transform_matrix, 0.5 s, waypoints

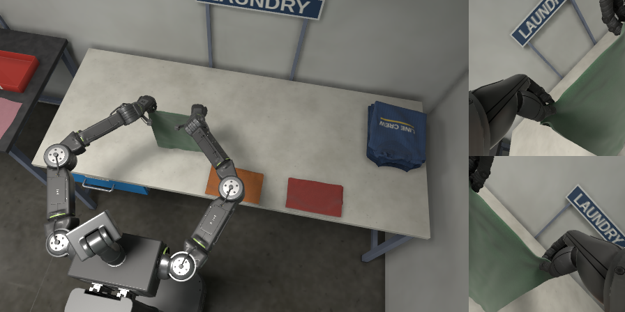R 718 -99 1139, 26 5 -96, 95 17 26, 1, tips 11 33 104, 14 48 105, 3 45 105, -11 40 102, -23 42 92. L 717 98 1140, 26 -4 -96, -95 17 -26, 0, tips 14 -31 105, 18 -45 106, 3 -42 104, -11 -38 103, -24 -40 92. Base. Camera -109 -393 2467, 45 6 -89, 18 -98 2
right matrix: -0.178 0.949 0.259 0.718 0.984 0.172 0.047 -0.099 0.000 0.263 -0.965 1.139; gripper: 0.001; thumb: 0.011 0.033 0.104; index: 0.014 0.048 0.105; middle: 0.003 0.045 0.105; ring: -0.011 0.040 0.102; little: -0.023 0.042 0.092
left matrix: -0.172 -0.950 0.259 0.717 -0.985 0.166 -0.044 0.098 -0.001 -0.263 -0.965 1.140; gripper: 0.000; thumb: 0.014 -0.031 0.105; index: 0.018 -0.045 0.106; middle: 0.003 -0.042 0.104; ring: -0.011 -0.038 0.103; little: -0.024 -0.040 0.092
base: 0.000 0.000 0.000

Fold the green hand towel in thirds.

right matrix: -0.178 0.950 0.258 0.701 0.984 0.172 0.047 -0.099 0.000 0.262 -0.965 1.130; gripper: 0.000; thumb: 0.017 0.060 0.090; index: 0.016 0.032 0.098; middle: 0.004 0.038 0.101
left matrix: -0.172 -0.951 0.259 0.700 -0.985 0.166 -0.043 0.098 -0.002 -0.262 -0.965 1.131; thumb: 0.017 -0.061 0.089; index: 0.016 -0.026 0.097; middle: 0.004 -0.037 0.102; ring: -0.011 -0.039 0.103; little: -0.023 -0.040 0.092
